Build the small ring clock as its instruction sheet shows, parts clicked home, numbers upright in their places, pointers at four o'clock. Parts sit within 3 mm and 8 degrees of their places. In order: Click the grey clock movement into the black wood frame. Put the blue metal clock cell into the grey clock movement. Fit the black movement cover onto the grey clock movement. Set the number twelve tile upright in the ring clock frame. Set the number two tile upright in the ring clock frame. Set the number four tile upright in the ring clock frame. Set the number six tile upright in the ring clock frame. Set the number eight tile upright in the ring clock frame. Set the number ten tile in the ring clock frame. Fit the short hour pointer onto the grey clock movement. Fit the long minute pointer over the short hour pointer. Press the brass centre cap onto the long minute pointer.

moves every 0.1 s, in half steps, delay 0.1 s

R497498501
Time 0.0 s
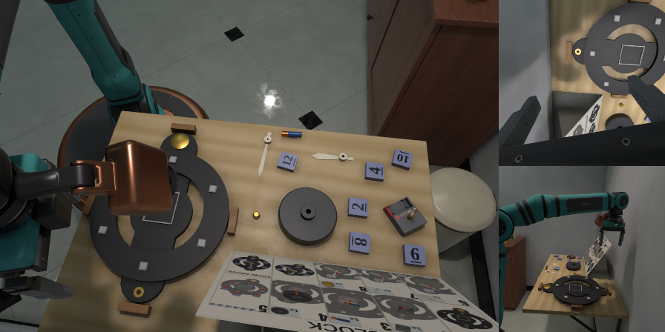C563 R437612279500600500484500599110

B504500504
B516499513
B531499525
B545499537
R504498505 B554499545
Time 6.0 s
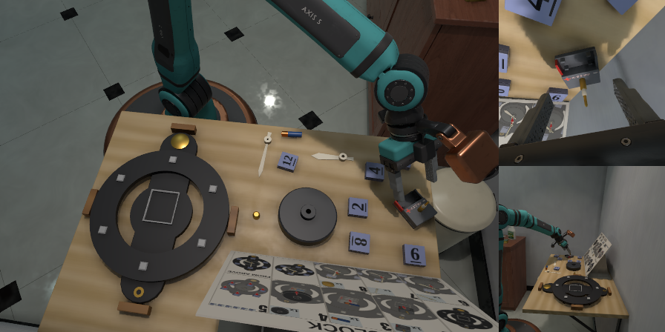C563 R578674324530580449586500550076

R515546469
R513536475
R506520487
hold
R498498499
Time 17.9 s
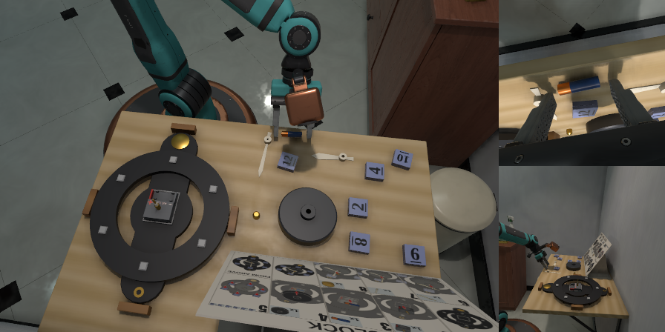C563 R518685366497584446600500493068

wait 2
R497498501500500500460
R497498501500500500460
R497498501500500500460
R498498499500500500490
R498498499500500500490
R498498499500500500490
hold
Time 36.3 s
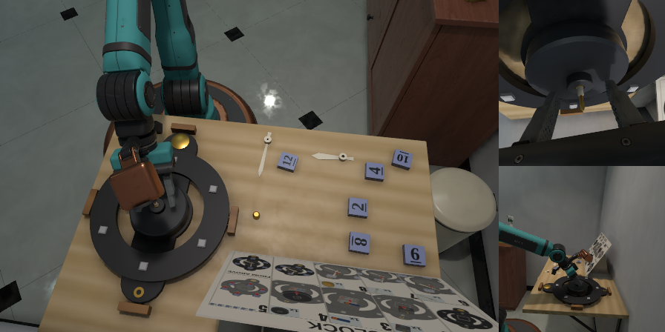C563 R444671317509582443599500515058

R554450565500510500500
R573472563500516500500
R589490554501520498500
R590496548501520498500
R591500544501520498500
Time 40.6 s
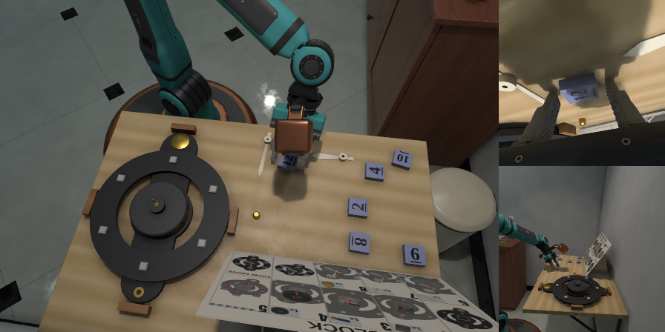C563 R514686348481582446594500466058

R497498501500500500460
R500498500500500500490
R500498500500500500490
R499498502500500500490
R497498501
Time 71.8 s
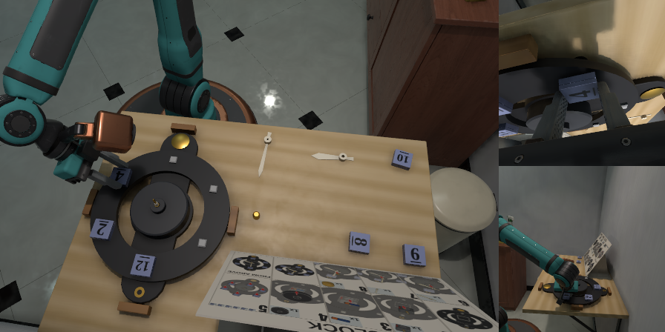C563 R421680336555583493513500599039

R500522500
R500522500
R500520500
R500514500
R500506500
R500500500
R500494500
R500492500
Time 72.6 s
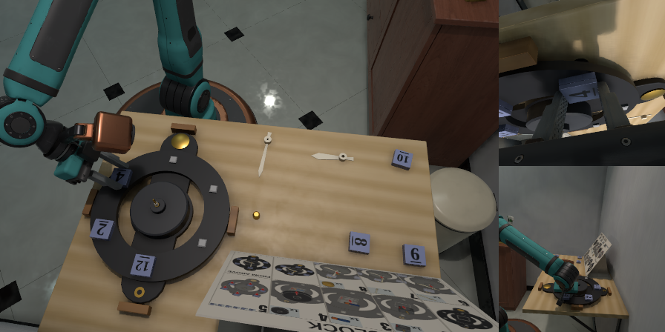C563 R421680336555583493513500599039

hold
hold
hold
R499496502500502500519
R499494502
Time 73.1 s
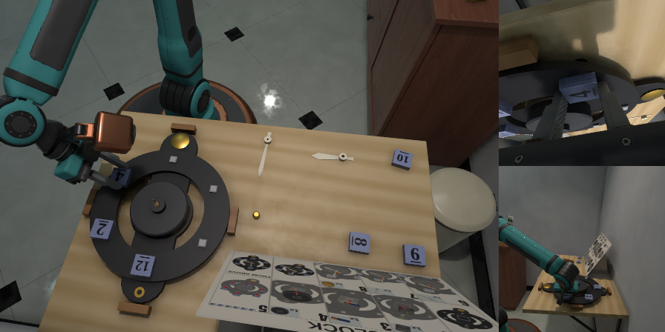C563 R421679336554584493513500599039

hold
hold
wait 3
R510476499
R527454498
R563446495
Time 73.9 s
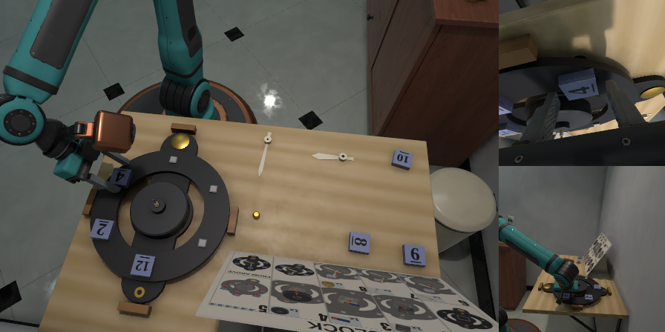C563 R421678336554584492514500599058

R596458490
R619476488500498500500
R627488486
R630496486499500502500
R629500483
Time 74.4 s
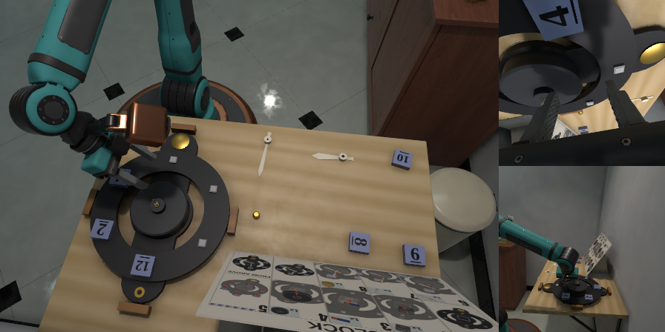C563 R445670334553584493513500599058

R631500481
R627498479498500499500
R628498475500500500500
R627498472
R627500467500498500500
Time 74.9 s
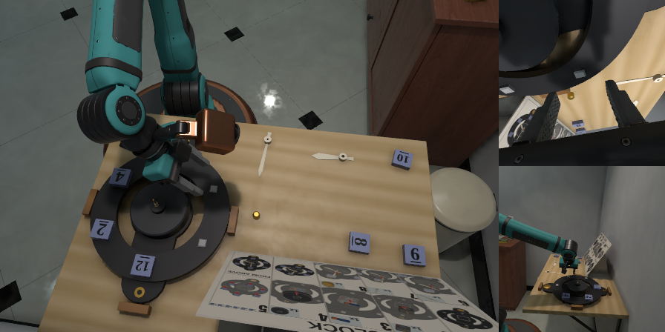C563 R474670329551585493514500599058

R626500466
R627500465500500500500
R627498465500500500500
R627498465
R625498464498500499500
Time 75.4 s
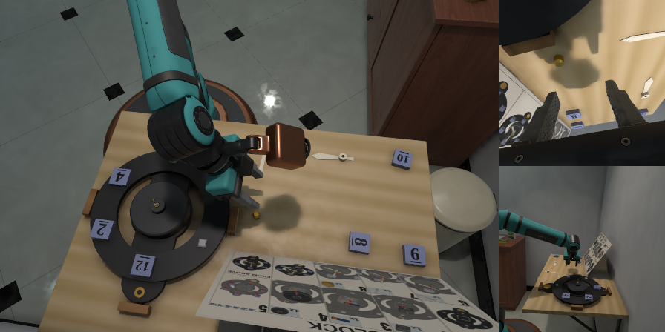C563 R499670322550586494513500599058

R623500462499500502500
R623500460
R623500455
R621500451500500500500
R620502449
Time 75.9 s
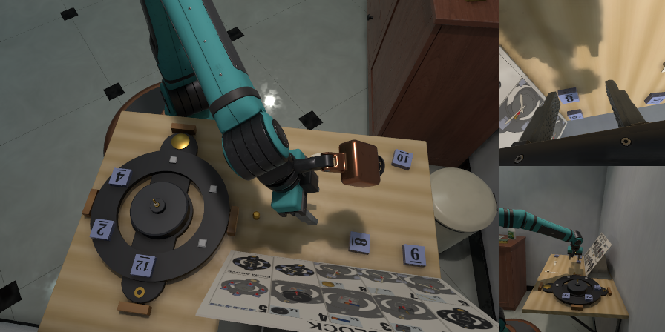C563 R530670313548587493513500599058

R619502448500500500500
R618504445
R617504447
R613510449498500499500
R604516455
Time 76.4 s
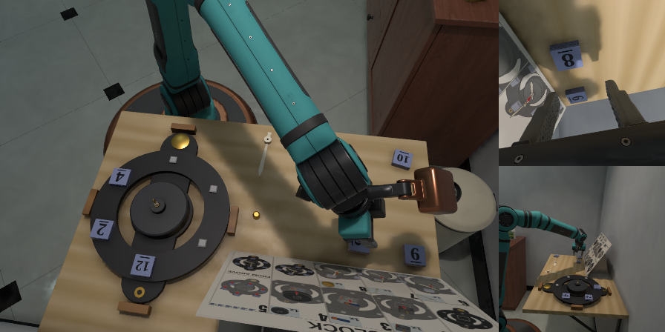C563 R557672301547588494513500599058

R581524466
R557526477
R528518489
hold
hold
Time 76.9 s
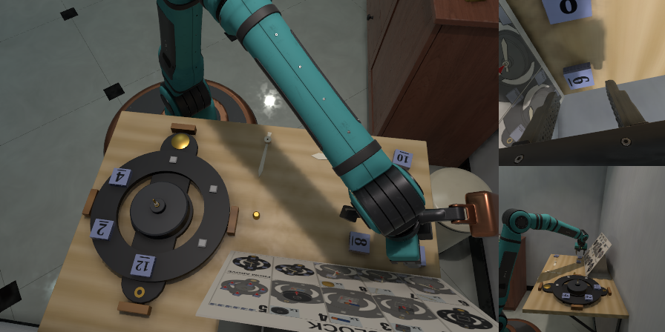C563 R572677295547588493513500599058

R497496501500500500500
hold
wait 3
R496496502
R496494502
hold
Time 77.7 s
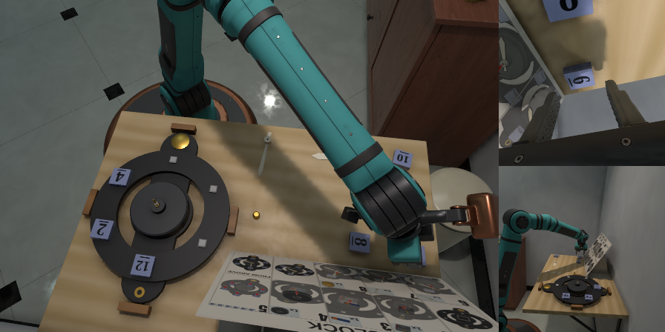C563 R572677295547588493513500599058

hold
hold
R506510499500498500492
R511524498
R518538495
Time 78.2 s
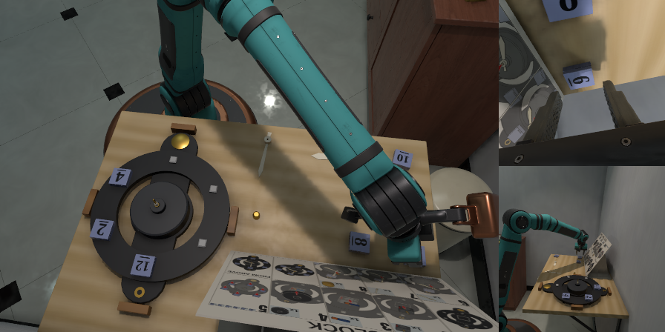C563 R573678295547588494512500599050

R519540496501500498500
R518536497
R513528499
R507514500
hold
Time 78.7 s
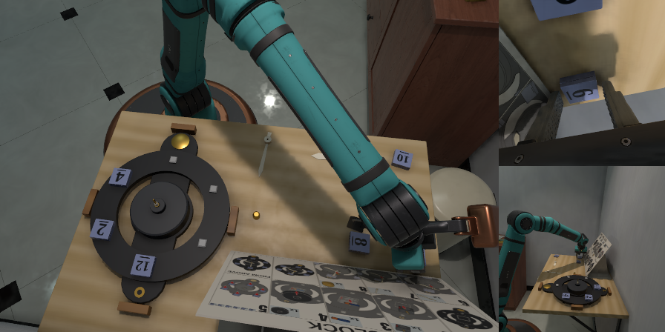C563 R577686294548588494512500599050

hold
hold
R497496501500500500460
R497498501500500500460
R497498501500500500460
R497498501498500499490
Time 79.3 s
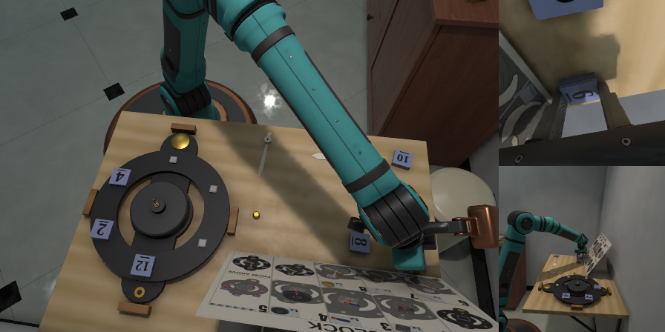C563 R577686294548588494512500599039

R497498501498500499490
R497498501500500500490
hold
hold
hold
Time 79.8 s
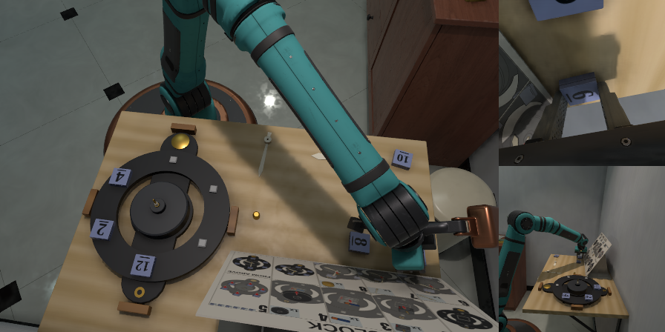C563 R577686294548588494512500599039

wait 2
R484474506
R466452516498504499500
R430438531498514499500
R401442544500530500500
R383454546500550500500
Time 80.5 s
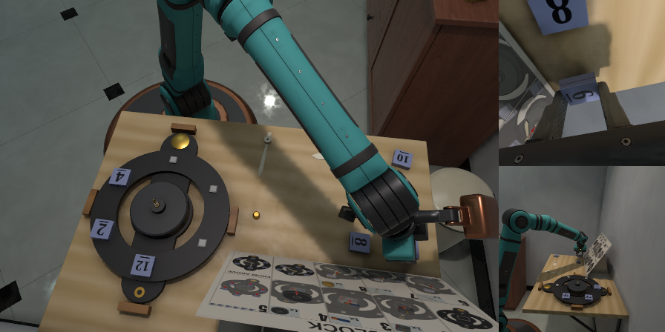C563 R567678298548587490520500598039

R380464547500568500500
R388474542500580500500
R394480539499584502500
R398484537499586502500
R400486538499586502500
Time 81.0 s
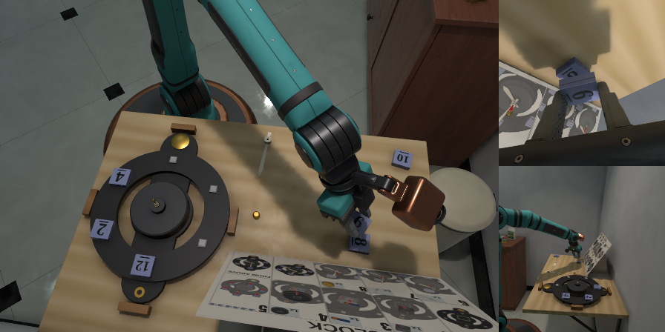C563 R542672307535587466571499570039

R400488538499586502500
R400490538499586502500
R397492539499588502500
R396492540499588502500
R396494540499588502500
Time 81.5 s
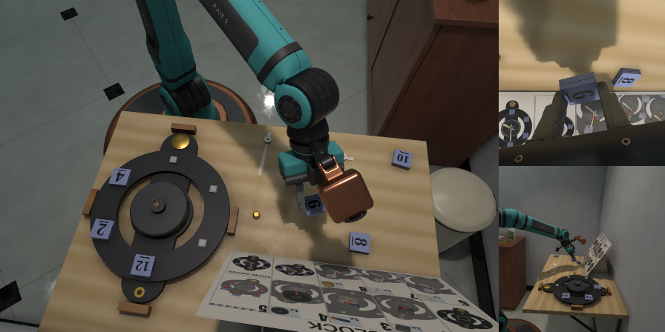C563 R520671316507587452599499511039

R398496542501586503500
R398496542502586501500
R397496543502586501500
R396496545501588503500
R397496546501588503500
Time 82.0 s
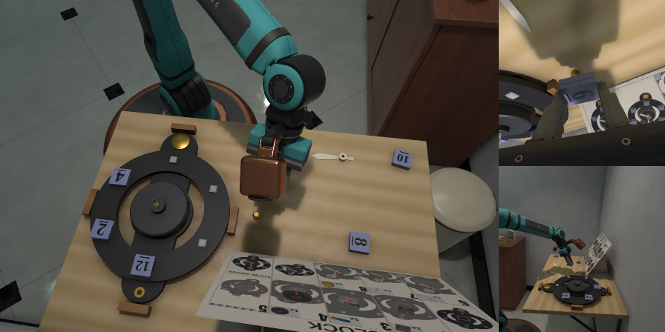C563 R497671325476588458585498448039

R400496545502588504500
R401496548503586502500
R401498548503586502500
R398498549502586501500
R392498550502586501500
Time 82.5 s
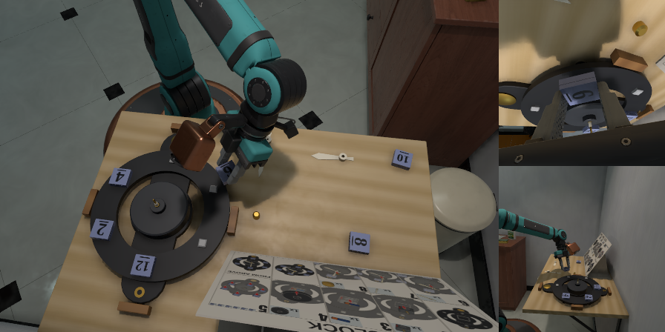C563 R475670336456588482535499406039

R385498555502582501500
R384500556502566501500
R387506554502548501500
R409514542502528501500
R434518529
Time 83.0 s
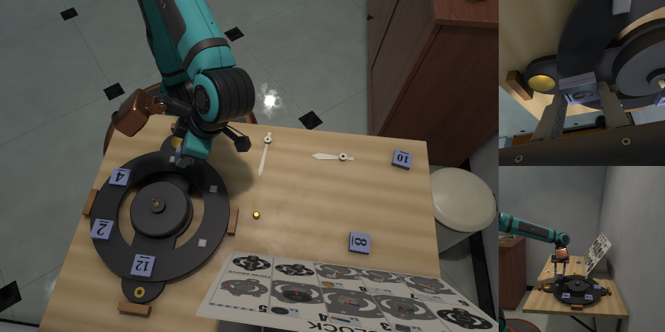C563 R451672347453588505488499401039

R465514513501504503500
hold
hold
hold
hold
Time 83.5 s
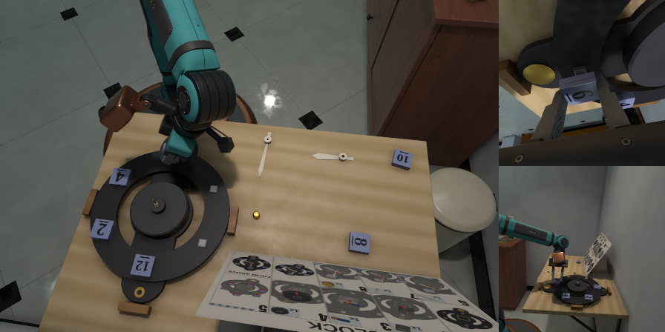C563 R447674349452588506487499401039

hold
R497500501
R498502499
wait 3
R496504500500502500500
R494512498500504500500
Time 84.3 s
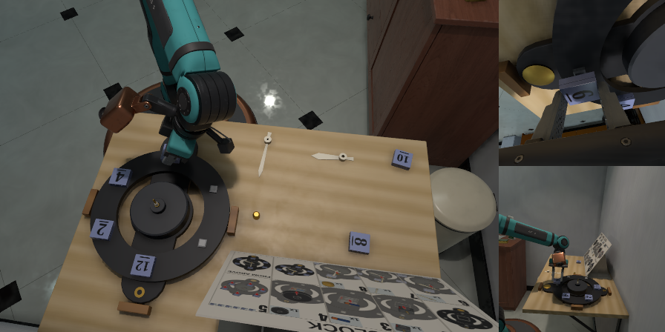C563 R447674349452588506487499401039

R494520498
R496522500
R497520501
R499516502
R500516500
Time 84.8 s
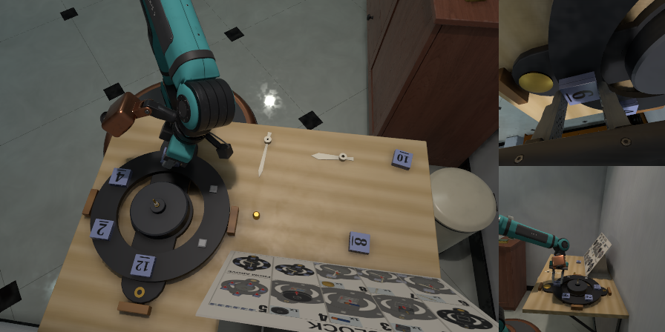C563 R446678349452588507485499401039

R500516500
R498524499
R497528501501502498500
R497522501
R497520501
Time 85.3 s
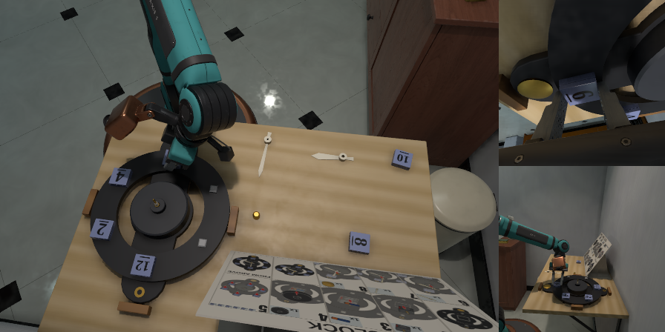C563 R447680348452587507485499401039

R497514501
R497506501
R497498501
R497494501
R497492501
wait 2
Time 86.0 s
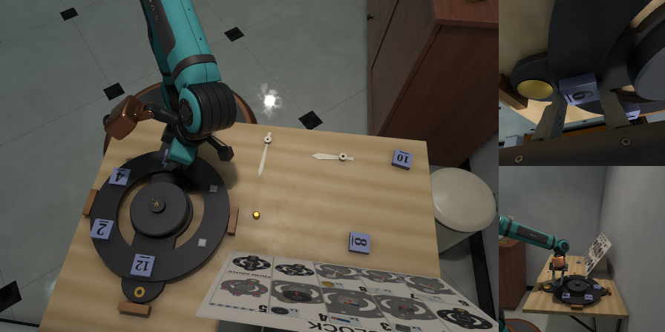C563 R447680348452587507485500401039

hold
R499494502500502500519
hold
hold
hold
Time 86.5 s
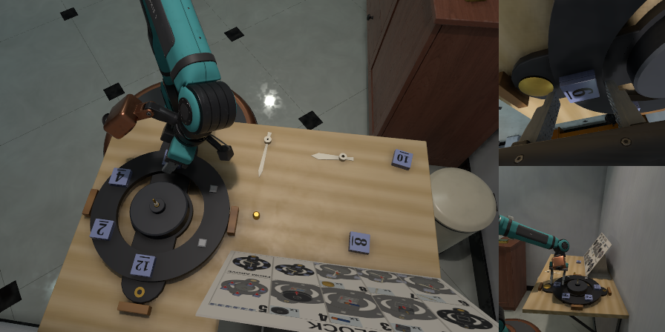C563 R447679349452587507484500401058

R498498499
hold
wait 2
R509476496
R524454489498496499500
R557446470500482500500
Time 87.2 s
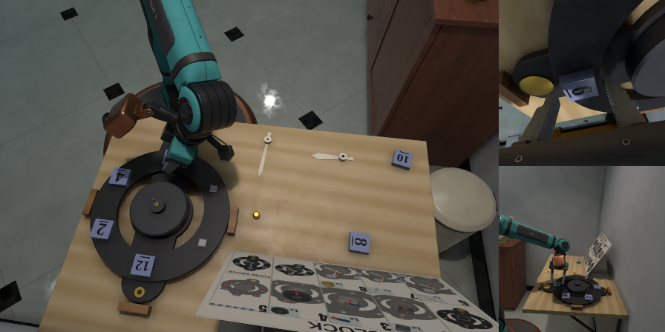C563 R448676348452587507485499401058

R583458456499464502500
R595476447501444503500
R589488450499428502500
R577496457499420502500
R571498460499418502500
